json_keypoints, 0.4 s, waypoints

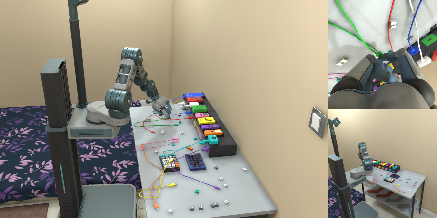R 475 212 63, 52 5 -85, 85 10 52, 0, tips 0 21 128, 9 0 152, 0 -19 95, -9 0 152. Base. Camera 322 -1707 1115, 6 89 -46, 100 -6 2
{"arm": {"points": [413.3, 206.1, 165.4, 466.8, 211.2, 57.6, 483.8, 213.1, 68.0], "thumb": [0.0, 21.5, 128.0], "index": [8.8, 0.0, 152.3], "middle": [0.0, -18.6, 95.3], "ring": [-9.4, 0.0, 151.8]}, "base": [0.0, 0.0, 0.000]}

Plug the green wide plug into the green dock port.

{"arm": {"points": [416.2, 205.9, 161.3, 470.4, 211.9, 54.0, 487.3, 213.8, 64.5], "thumb": [0.0, 27.4, 121.6], "index": [-7.9, 0.0, 140.6], "middle": [0.0, -23.3, 98.0], "ring": [6.8, 0.0, 140.6]}, "base": [0.2, 0.0, 0.000]}
